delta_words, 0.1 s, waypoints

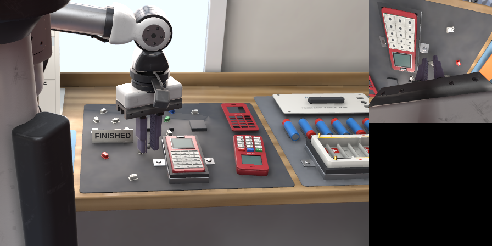R -39 525 917, 0 100 0, -87 1 -50, 14. Base. Camera 554, 2 46 89, 100 -5 0

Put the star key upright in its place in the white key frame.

R right 5 up 27 away 2 tipaway 0 close 3 B500500500
